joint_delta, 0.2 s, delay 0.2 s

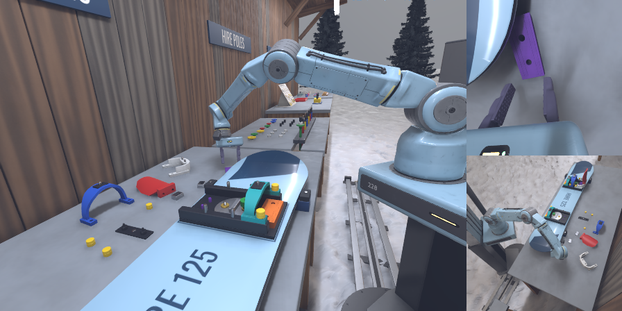R joints 33 65 -29 66 20 86 6, 525 -413 40, 8 33 -94, 98 -22 1, 50. Torso joints 569. Base. Camera 715 425 325, -25 -92 -30, -96 28 -7

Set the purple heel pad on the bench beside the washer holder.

R489513504516523462505500 B500500500
